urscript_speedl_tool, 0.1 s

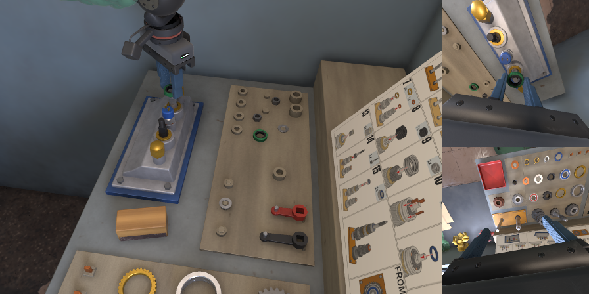R -90 201 -212, 0 100 0, 6 0 100, 110. L -93 465 565, 0 100 0, -66 0 75, 32. Base. Camera 601, 2 76 65, 100 -2 0

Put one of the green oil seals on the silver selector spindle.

speedl(in_tool([0.000, 0.000, 0.000, 0.00, 0.00, 0.00]), a=5) # right
rq_move(0) # right
speedl(in_tool([0.000, -0.005, 0.066, 0.00, 0.00, 0.00]), a=5) # left
rq_move(255) # left
set_base([0.000, 0.000, 0.00])
